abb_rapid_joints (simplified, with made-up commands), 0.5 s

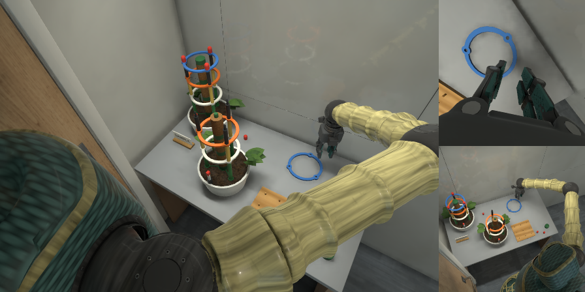R joints 87 45 57 73 -81 -56 8, 831 -419 113, -1 0 -100, 33 -95 0, 34. Torso joints 808. Base. Camera 37 -346 1051, 56 30 -77, 37 -93 -10
MoveAbsJ [86.5,44.7,57.2,73.4,-81.3,-56.0,7.7], v10, fine, tool0;
g_MoveTo 33.8;
Set_torso [807.5];
Set_base [0.0,0.0,0.0];

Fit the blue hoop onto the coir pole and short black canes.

MoveAbsJ [83.1,42.6,56.8,69.3,-80.4,-52.8,4.6], v100, fine, tool0;
